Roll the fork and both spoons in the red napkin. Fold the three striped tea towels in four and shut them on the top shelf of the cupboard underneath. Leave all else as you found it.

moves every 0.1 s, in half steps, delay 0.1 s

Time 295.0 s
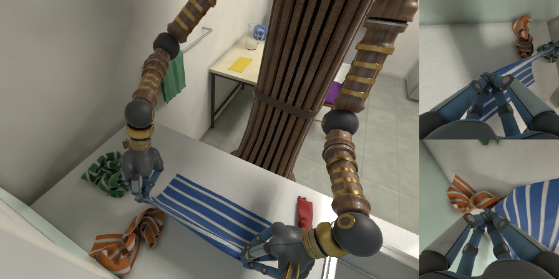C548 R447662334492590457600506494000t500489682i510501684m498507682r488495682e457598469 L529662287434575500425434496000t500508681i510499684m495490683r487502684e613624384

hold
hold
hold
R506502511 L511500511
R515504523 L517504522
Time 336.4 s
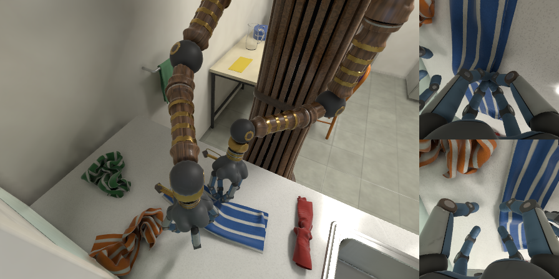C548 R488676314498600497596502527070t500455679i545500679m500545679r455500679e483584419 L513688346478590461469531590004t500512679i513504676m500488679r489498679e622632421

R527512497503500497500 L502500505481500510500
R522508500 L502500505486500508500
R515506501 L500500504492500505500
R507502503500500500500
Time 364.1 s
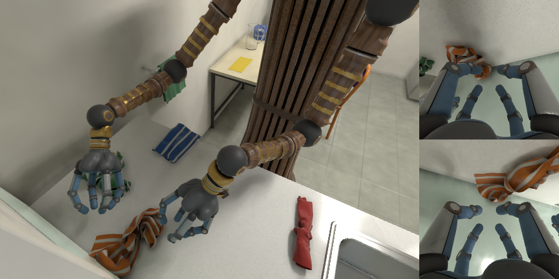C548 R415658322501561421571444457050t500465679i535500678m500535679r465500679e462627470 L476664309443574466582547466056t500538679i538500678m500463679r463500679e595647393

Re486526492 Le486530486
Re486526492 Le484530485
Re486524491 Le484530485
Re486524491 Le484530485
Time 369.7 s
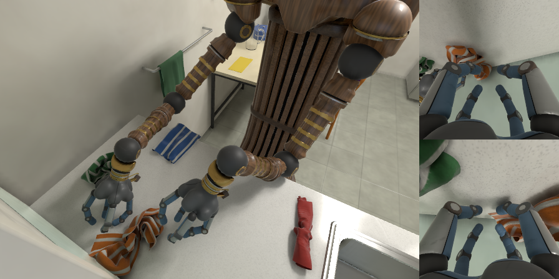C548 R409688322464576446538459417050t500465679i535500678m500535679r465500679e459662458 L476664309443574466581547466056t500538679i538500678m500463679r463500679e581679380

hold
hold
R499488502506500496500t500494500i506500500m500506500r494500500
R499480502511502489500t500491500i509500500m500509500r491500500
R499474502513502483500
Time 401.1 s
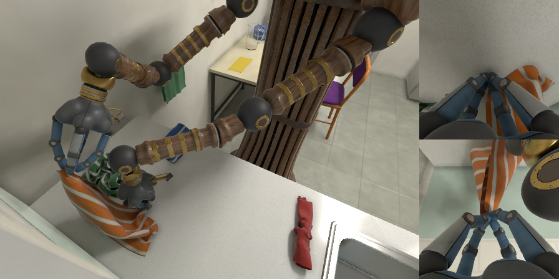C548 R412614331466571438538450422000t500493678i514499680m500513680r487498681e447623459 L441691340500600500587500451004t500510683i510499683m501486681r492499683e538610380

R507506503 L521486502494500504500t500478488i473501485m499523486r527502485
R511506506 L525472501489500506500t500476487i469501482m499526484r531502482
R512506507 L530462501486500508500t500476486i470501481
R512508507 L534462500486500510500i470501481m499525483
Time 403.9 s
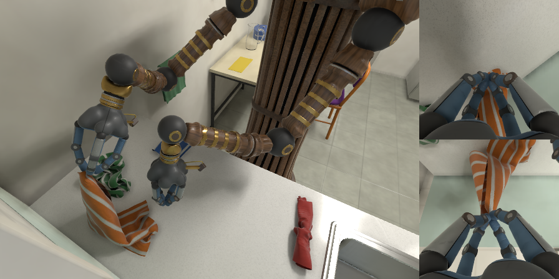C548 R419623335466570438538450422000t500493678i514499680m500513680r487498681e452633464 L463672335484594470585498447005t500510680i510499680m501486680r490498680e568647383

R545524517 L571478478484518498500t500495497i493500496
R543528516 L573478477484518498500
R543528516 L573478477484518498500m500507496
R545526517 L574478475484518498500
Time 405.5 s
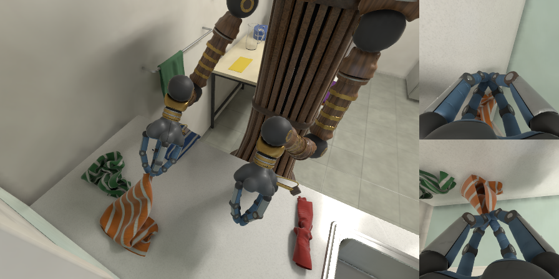C548 R457648350466573441527447420000t500493678i514499680m500513680r487498681e479658475 L528658313469577445545461420005t500511679i511499680m501486680r490498679e612671398

R532520512501504496500 L557492485489512494500m501505497
R526516510 L545494487493508497500
R520512510501502498500e512508507 L536496490494504498500
R512506507e502502505 L522496493496502499500t500496498
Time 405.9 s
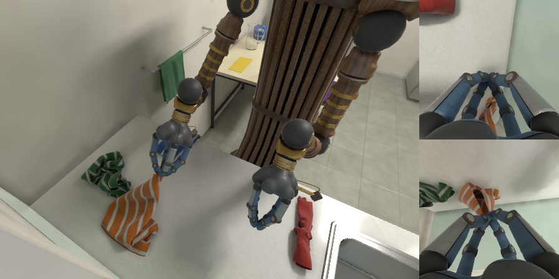C548 R463652352467574441524447419000t500493678i514499680m500513680r487498681e485662477 L539656310467575442537454419005t500511679i511499680m501486679r490498679e618673404

hold
L502498501m500505497
hold
L501498503
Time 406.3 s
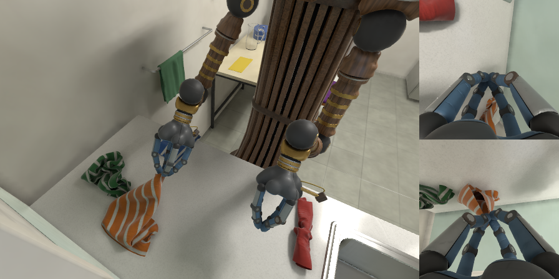C548 R464653353467574442524447419000t500493678i514499680m500513680r487498681e486663477 L541656309467574442536453420006t500511679i511499680m501486679r490498679e619673405

Lr504499497
hold
R501500503 L501498503i495500497
hold
L501498503t500501500i502500500m500498500r498500501
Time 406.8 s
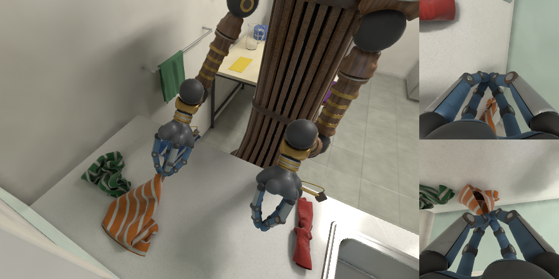C548 R464653353467574442524447419000t500493678i514499680m500513680r487498681e486663477 L541656309467574442536453420005t500511679i511499679m501486679r490498679e619673405

R501498503 Lt500500499i499500500m500501500r500500501
Li499500500r500499500
R501496503 Lt500499499r501500499
R502490501e498492499 L501490503t500500499m500503499e497492497
R502478501e498480499 L501478503i498500499m500504499r501499500e497480497
R501466503e499468502 L502466501t500503500e499466497
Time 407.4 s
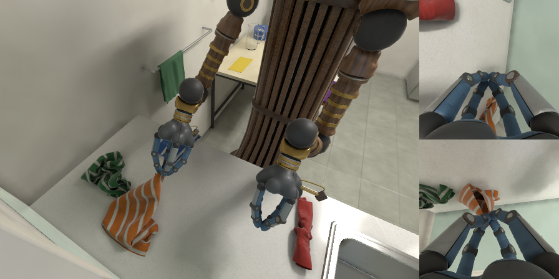C548 R464652353467574442524447419000t500493678i514499680m500513680r487498681e486662477 L541654310467574442536453420008t500512678i512499680m501485680r488498679e619673405

R501456503e497458501 L504458501t500505500m501504499r502499500e500458496
R502448501e493452497 L501448503m501505499e497454492
R502444501e489450494 L501444503t500504500i498499499e494454487
R502450501e493454497 L502450501t500503500i501499499m500505498e495456490
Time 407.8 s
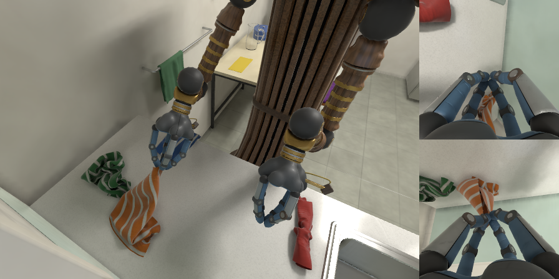C548 R463641353467574442524447419000t500493678i514499680m500513680r487498681e486653477 L541644310467574442536453420011t500517678i512500680m501486681r489498680e618664405

R502456501e498458499 L502456501t500498498i494498495m500507494r505498495e498458495
R501458503e499458502 L502458501t500491495i486498490m500515489r514498490e499458497
R503458503e499458502 L501456503t500485492i479498485m500522484r521498485e499458497
R503456503e497458501 L503458503r519498487e499458497
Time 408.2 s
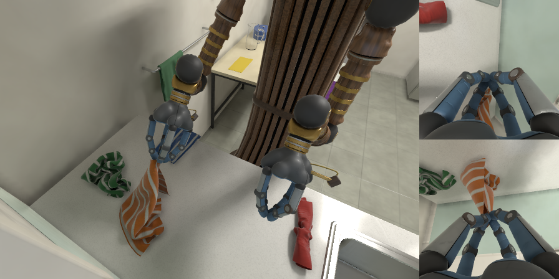C548 R463632353467574442524447419000t500493678i514499680m500513680r487498681e485644476 L541635310467574442536453420006t500514676i509500677m501488678r491499677e618655404

R502456501e498458499 L502458501t500493497i486498491m500516490r514498491e499458497
R502458501e500458500 L502458501t500501500i495498497m500506496r504498497e499458497
R502458501e499458502 L501456503t500504502i500499500m499501499r499498500e497458497
R501458503e497458501 L501458503r499499500e499458497
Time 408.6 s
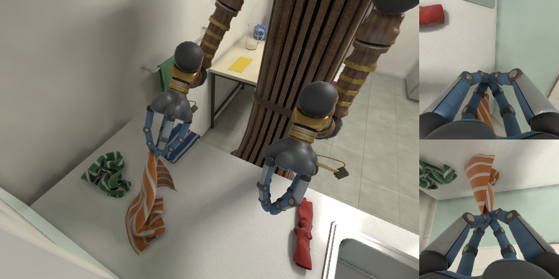C548 R464623353467574442524447419000t500493678i514499680m500513680r487498681e485635476 L541626310467574442536453420006t500514676i510500677m501488678r491499677e618646404

R501458503e499458502 L502460501e499458497
R501458503e498458499 L504458501t500496498i492499495m499509494r508499495e499458497
R502460501e500458500 L501458503t500489494i485499489m500517488r516499489e499458497
R502468501e505462504 L501468503t500488493i482499487m500520486r519499487e502460505
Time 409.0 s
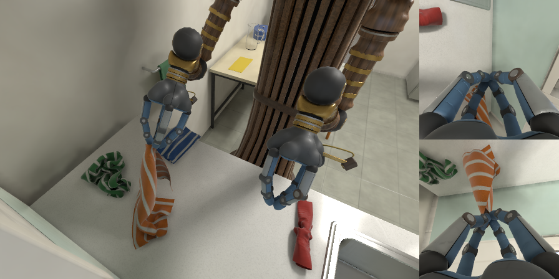C548 R463614353467574442524447419000t500493678i514499680m500513680r487498681e485626477 L541617310467574442536453420008t500515677i509501677m501488677r490499677e618637404

R503480503e506474507 L502482501t500494497i490499494m499512493r510499494e502472505
Lt500501501i500499500m499502499r501499500
R502496501 Lt500503501i502500501m499500500r498499501
L501498503
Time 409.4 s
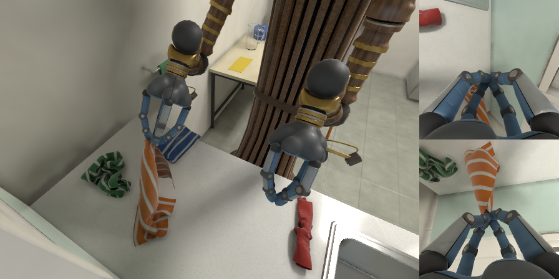C548 R464611353467574442524447419000t500493678i514499680m500513680r487498681e487620478 L541614310467574442536453420007t500514677i510501676m501487677r491500677e619631406

Lt500501500
Lt500496498i494499497m499507496r506499496
Lt500491495i487499492m499515491r514499491
Lt500488493i482499488m499519487r518499488
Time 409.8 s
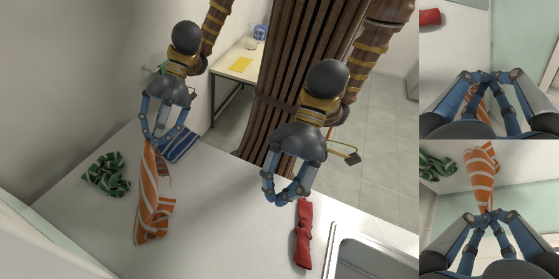C548 R463610353467574442524447419000t500493678i514499680m500513680r487498681e486620477 L541613310467574442536453420008t500515676i510501676m501487677r490500676e619631406

Lt500494497i490499494m499512493r510499494
Lt500501501i500499500m499502499r500499500
L502498501t500502501i502500501m499500500r498499501
Lt500502501m499500500
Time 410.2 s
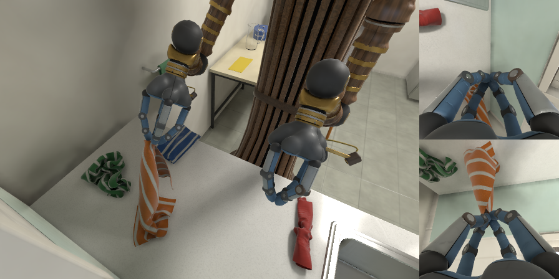C548 R463610353467574442524447419000t500493678i514499680m500513680r487498681e486620477 L541613310467574442536453420008t500515677i509501676m500487677r490500676e619631406

hold
Lt500498500i497500499m499504498r503499499
Lt500492496i489500493m499512492r511499493
Lt500487493i482499488m499519487r518499488
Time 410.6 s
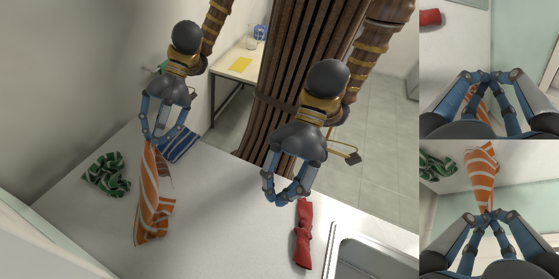C548 R463610353467574442524447419000t500493678i514499680m500513680r487498681e486620477 L541613310467574442536453420010t500516677i511501677m500486677r489500677e619631406

Lt500490494i486500490m499516490r514499490
Lt500498499i496500498m500506497r505499498
Lt500503501i502500502m500499501r498499502
hold
Lr499500500
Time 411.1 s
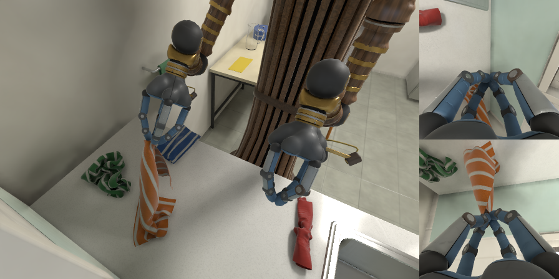C548 R463610353467574442524447419000t500493678i514499680m500513680r487498681e486620477 L541613310467574442536453420008t500515677i509501676m500487677r491500676e619631406

Lt500498499i498500498m500504498r502500498
Lt500492496i489499493m500512493r510499493
Lt500487493i483499488m499519487r517499488
Lt500490495i486499491m499515490r514499491
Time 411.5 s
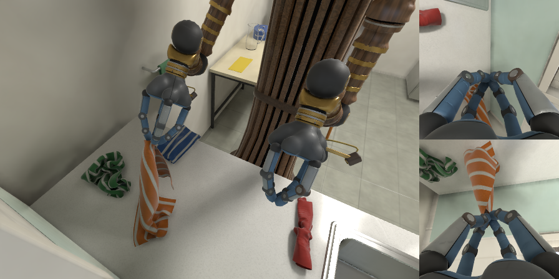C548 R463610353467574442524447419000t500493678i514499680m500513680r487498681e486620477 L541613310467574442536453420007t500514676i509501676m500488676r491500675e619631406

Lt500498499i496500498m499506497r504499498
Lt500503501i502500502m499499501r497499502
Lr498500502
Li502500501
Lt500498499i498500499m500504498r502500499
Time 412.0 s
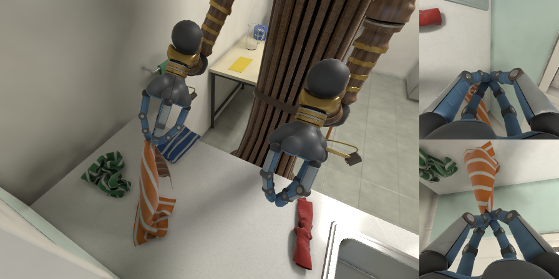C548 R463610353467574442524447419000t500493678i514499680m500513680r487498681e486620477 L541613310467574442536453420011t500516677i510501677m500486677r489501677e619631406

Lt500492496i490500493m500512493r511499493
Lt500487493i483500488m500519488r518499488
Lt500490494i486499490m499515490r514499490
Lt500498499i496500498m500505497r504499498
Lt500503501i503500502m500498501r497499502
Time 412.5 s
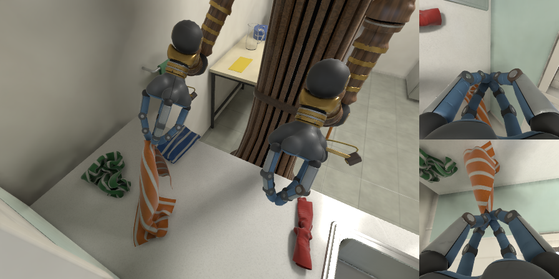C548 R463610353467574442524447419000t500493678i514499680m500513680r487498681e486620477 L541613310467574442536453420006t500514676i508501675m500488676r491501675e619631406

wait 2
Lt500498499i498500498m500503498r502500498
Lt500492496i488500493m500512493r510500493
Lt500487493i482500488m500519488r517500488
Lt500490494i486500491m500515490r513499491
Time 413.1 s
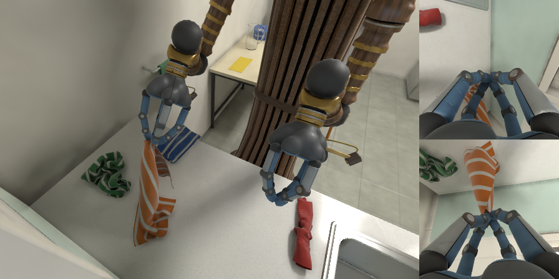C548 R463610353467574442524447419000t500493678i514499680m500513680r487498681e486620477 L541613310467574442536453420006t500514676i508501675m500488676r491501675e619631405

Lt500497499i495500498m500505497r504499498
Lt500502501i502500502m499498501r497500502
Lt500502501
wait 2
L501500503t500495497i493500495m500508495r507499496
R501496503e494502498 L501506503t500489494i485500490m499516490r515499490e498506495
Re488508493 L502512501t500488493i483501488m499518488r517499488e498514495
Re480510490 L504520501t500495497i492501495m499509495r508499495e498522495
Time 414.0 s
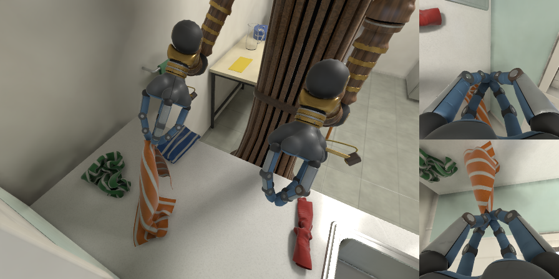C548 R463610353467574442524447419000t500493678i514499680m500513680r487498681e486620477 L541614310467574442536453420007t500514676i508501675m499488676r491501675e619631406

Re475514486 L501526503t500502501i501500501m500499501r498499501e498528495
Re472516483 L501530503i503500502m500498502r497500502e498532495
Re470516482 L502534501m500499501e498536495
Re471518480 L502536501i501500500e498538495
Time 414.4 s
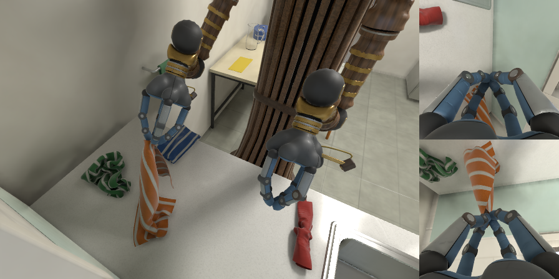C548 R463610353467574442524447419000t500493678i514499680m500513680r487498681e481624474 L541620310467574442536453420010t500516677i509501676m499487677r489501676e619637406

Re471518480 L503538503t500495497i493500496m500508495r507499496e499540497
Re471516480 L503536503t500489494i485500490m500517490r517499490e497540497
Re474516479 L502534501t500488493i483501489m500519488r519499489e498536495
Re477514483 L502532501t500495497i492501495m500510495r509499495e498532495
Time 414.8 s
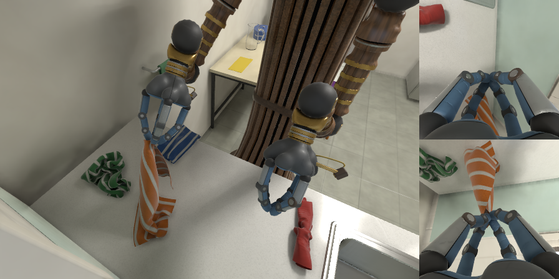C548 R463610353467574442524447419000t500493678i514499680m500513680r487498681e476628470 L541628310467574442536453420007t500514676i508501675m499488676r491501675e619646406

R504498501e482512487 L502528501t500502501i501501501m500500501r499499501e498528495
Re485510488 L501520503t500502501i502500501m500499501r498500501e498522495
L501514503e498516495
R501500503
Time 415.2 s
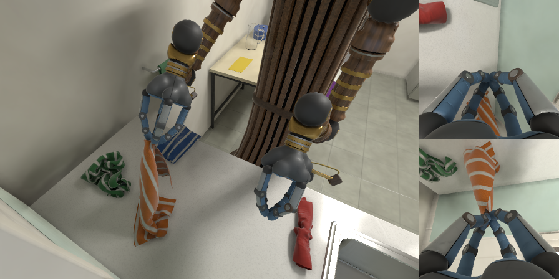C548 R464610353467574442524447419000t500493678i514499680m500513680r487498681e472630467 L541635310467574442536453420009t500516677i510501676m499487677r490501676e619652406

Lt500497498i496500498m500505497r505499498
Lt500491495i488500492m500513491r513499492
Lt500487492i482500488m500519487r518499488
R502498501 Lt500494497i492500496m500509495r508499495
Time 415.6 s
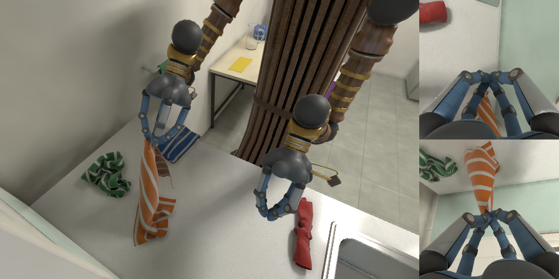C548 R463610353467574442524447419000t500493678i514499680m500513680r487498681e471631466 L541636310467574442536453420008t500515677i509501676m499488676r491501676e619653405

Lt500502501i502500502m500499501r498499501
Lr498500501
R498500499 L493506508503500499500t500506501i507500502m500494501r493500502
R491502495498500499500 L478514519505498498500t500517502i523500504m500479503r477500504
